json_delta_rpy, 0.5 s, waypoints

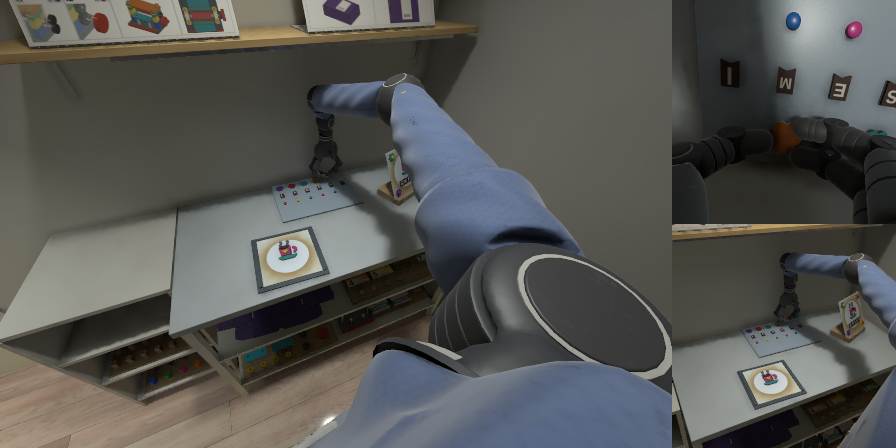R 925 -706 839, 3 -1 -100, 29 96 0, 17, tips 0 -22 159, 15 17 161, -15 17 160. Camera 121 -63 1497, 54 -48 -69, -66 -75 0

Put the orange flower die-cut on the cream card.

{"arm": {"position": {"x": -61.7, "y": 81.3, "z": 17.6}, "rotation": {"roll": 0.3, "pitch": 0.8, "yaw": -0.7}, "grip": 0.02, "thumb": {"thumb_x": 0.0, "thumb_y": 2.2, "thumb_z": -1.1}, "index": {"index_x": 0.0, "index_y": -1.7, "index_z": -0.9}, "middle": {"middle_x": 0.0, "middle_y": -0.8, "middle_z": -0.9}}}
